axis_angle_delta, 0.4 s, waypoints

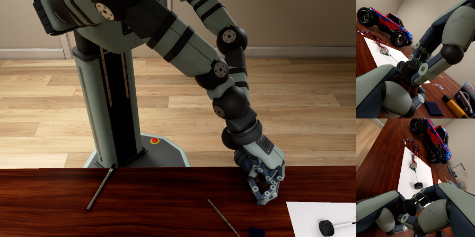R 646 -94 83, 2 -1 -100, 97 23 2, 20, tips 21 22 104, 21 58 106, 5 50 104, -8 36 47. L 665 -122 42, 44 -89 -9, -90 -44 0, 0, tips 13 -33 99, 17 -39 101, 4 -34 99, -9 -36 100. Camera 844 -570 659, -54 54 -65, 71 70 -1

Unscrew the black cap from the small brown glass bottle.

right position: -0.2 0.6 0.0; rotation: 0.07 0.07 0.99 5.5; gripper: 0.0; thumb: -0.3 4.7 -2.7; index: -0.5 -3.2 -1.4; middle: -0.1 -2.3 -1.3; ring: 0.0 -0.1 0.0
left position: -0.1 -0.5 0.0; rotation: 0.25 0.08 -0.96 1.0; thumb: 0.5 -2.9 -1.8; index: -0.2 2.0 -1.3; middle: 0.1 0.1 -0.1; ring: 0.0 0.2 -0.2
